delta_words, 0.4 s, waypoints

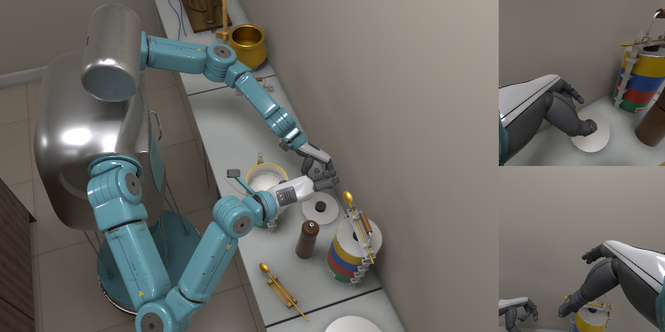R 145 869 540, 44 67 60, 85 -52 -4, 96, tips 15 -12 123, 21 106 124, 4 106 125. L 218 1134 693, 7 76 -64, -100 4 -6, 29, tips 15 -16 124, 15 -78 125, 6 -43 75. Base. Camera 1247, 1 83 56, 100 -1 0

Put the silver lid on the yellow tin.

R right 0 L right 13 down 60 away 4 tipnear 8 ccw 4 tipleft 2 open 1t500501500i500500500m500500500
